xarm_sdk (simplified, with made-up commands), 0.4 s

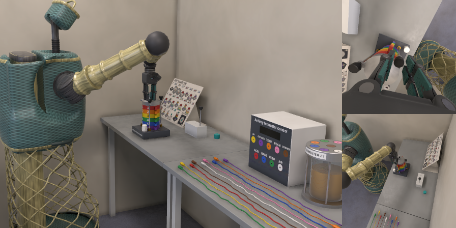R 566 -120 252, 0 0 -100, -100 -4 0, 30. Base. Camera -618 -2487 780, 48 85 -23, 87 -49 2
arm.set_servo_cartesian([565.7, -119.6, 251.9, -179.9, 0.2, -87.9])
arm.set_gripper_position(230)
base.move(0.0, 0.0, 0.0)

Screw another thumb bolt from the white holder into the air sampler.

arm.set_servo_cartesian([565.9, -119.3, 254.1, -179.8, 0.2, -56.1])
base.move(0.2, 0.0, 0.0)
